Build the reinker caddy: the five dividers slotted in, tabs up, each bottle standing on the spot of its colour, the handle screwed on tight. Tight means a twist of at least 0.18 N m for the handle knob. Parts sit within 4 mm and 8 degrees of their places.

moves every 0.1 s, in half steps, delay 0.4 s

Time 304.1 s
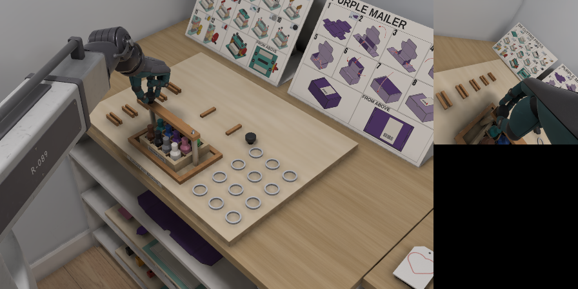C542 R450681496499600501562500578018t515531621i525565623m506565623r492529564l483531556e432629446

R503500497500548500500
R503500497499542502500t510529487i496485495
R505500498497540501500t511528487m500483492
R505500498497538501500t511528488m500484493
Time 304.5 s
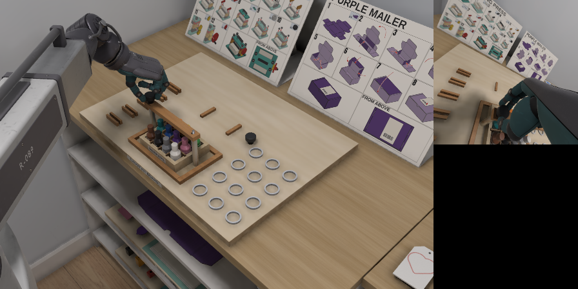C542 R450681496500600503595499530018t512531621i525564623m506565623r492529564l483531556e423630457

R503500497500538500500t512528488
R503500497499540502500t513530487
R503500497499540502500
R503500497499532502500
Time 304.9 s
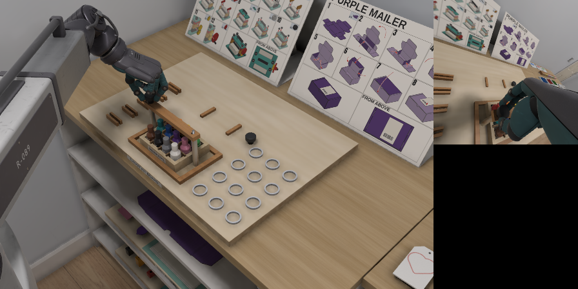C542 R450681496500600503600500498018t510531621i525563622m506565623r492529564l483531556e421630466

R503500497500518500500t515530486m498484493
hold
hold
Rt514525490i497489497m498487495
